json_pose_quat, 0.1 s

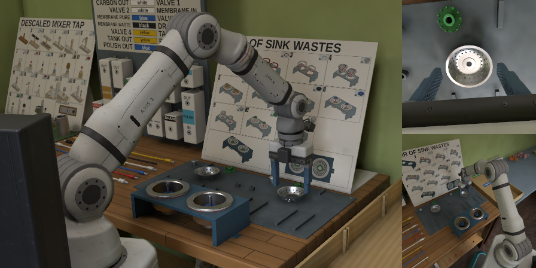R 557 -357 41, 0 -1 -100, -40 -92 1, 85. Camera -828 -525 618, 92 27 -29, 27 -96 -5
{"arm": {"position": [0.557, -0.357, 0.041], "rotation": [0.003, 0.979, -0.203, 0.002], "gripper": 0.085}}

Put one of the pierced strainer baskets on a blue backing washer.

{"arm": {"position": [0.557, -0.357, 0.030]}}
